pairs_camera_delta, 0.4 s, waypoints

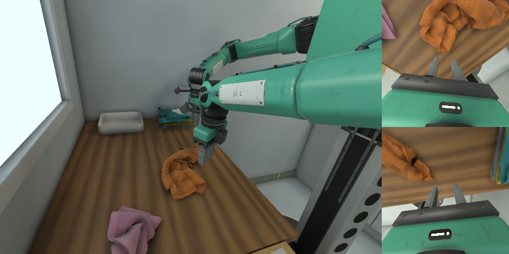R 19 -29 869, -8 91 40, -32 -41 86, 39. L 46 95 568, -11 86 50, 60 -34 72, 33. Base. Camera 1227, 8 -91 -41

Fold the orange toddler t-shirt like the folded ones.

R: position x=+3 y=+26 z=-20 rotation rx=-0.9 ry=+1.1 rz=+0.3 | L: position x=-19 y=+20 z=-6 rotation rx=+3.1 ry=-11.6 rz=-7.4 | base forward=+0 left=+0 turn_left=+0.0
